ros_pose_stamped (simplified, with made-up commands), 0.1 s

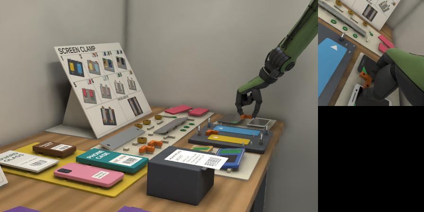R 117 -620 50, -5 -5 -100, 83 -56 -2, 16, tips 15 24 124, 15 66 125, 7 44 63, -10 42 56. Base. Camera 506 722 345, -6 -98 -20, -100 5 4
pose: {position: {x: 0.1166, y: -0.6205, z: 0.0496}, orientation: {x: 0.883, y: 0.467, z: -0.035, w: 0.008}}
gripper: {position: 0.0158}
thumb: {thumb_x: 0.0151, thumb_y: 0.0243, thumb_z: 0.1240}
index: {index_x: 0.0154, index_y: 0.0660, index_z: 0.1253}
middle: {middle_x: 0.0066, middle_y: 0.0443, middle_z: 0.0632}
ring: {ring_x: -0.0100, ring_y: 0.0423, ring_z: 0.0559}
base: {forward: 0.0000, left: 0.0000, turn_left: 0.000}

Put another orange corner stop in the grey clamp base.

pose: {position: {x: 0.1193, y: -0.6202, z: 0.0493}, orientation: {x: 0.883, y: 0.467, z: -0.035, w: 0.007}}
gripper: {position: 0.0003}
thumb: {thumb_x: 0.0166, thumb_y: 0.0387, thumb_z: 0.1208}
index: {index_x: 0.0173, index_y: 0.0521, index_z: 0.1212}
middle: {middle_x: 0.0066, middle_y: 0.0443, middle_z: 0.0631}
ring: {ring_x: -0.0100, ring_y: 0.0423, ring_z: 0.0558}
base: {forward: 0.0000, left: 0.0000, turn_left: 0.071}
